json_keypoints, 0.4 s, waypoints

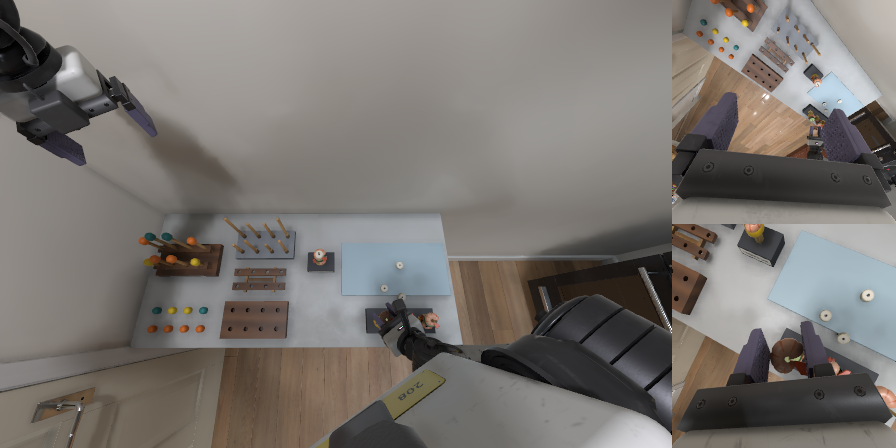R 149 -149 206, 67 6 -74, 9 -100 0, 37. L 593 134 637, 0 0 -100, 0 -100 0, 94. Base. Head -30 69. Camera 208 -28 925, 31 -18 -93, -50 -86 0
{"right": {"points": [68.8, -155.7, 295.0, 146.4, -120.4, 205.9, 151.5, -177.3, 206.1]}, "left": {"points": [592.7, 133.8, 756.6, 592.6, 76.7, 636.7, 592.6, 190.7, 636.6]}, "base": [0.0, 0.0, 0.000], "head": [-0.526, 1.200]}

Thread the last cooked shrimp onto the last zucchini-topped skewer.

{"right": {"points": [66.1, -155.1, 291.1, 143.6, -120.8, 201.9, 148.5, -175.7, 202.0]}, "left": {"points": [592.9, 133.7, 756.8, 592.8, 76.7, 636.8, 592.8, 190.7, 636.8]}, "base": [-0.2, 0.1, 0.000]}
